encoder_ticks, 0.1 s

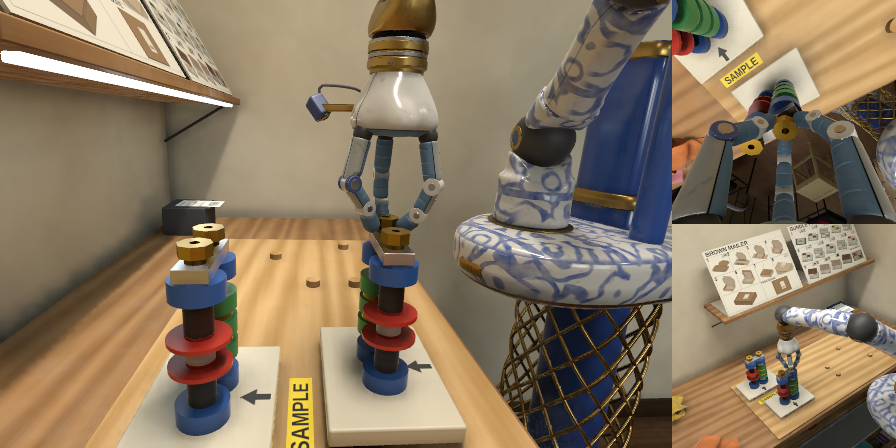R joints -69 49 -71 87 47 78 161, 510 223 202, 0 -1 -100, -98 -22 0, 23, tips 0 -18 146, 19 10 148, -16 10 147. Torso joints 525. Base. Camera 713 600 300, -35 -91 -25, -94 35 4
1266,2606,1241,3037,2579,2934,3884,23,0,-18,146,19,10,148,-16,10,147,525,0,0,2048

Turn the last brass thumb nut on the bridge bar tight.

1266,2605,1240,3035,2577,2935,3885,8,0,-16,145,14,8,146,-12,8,145,525,0,0,2048
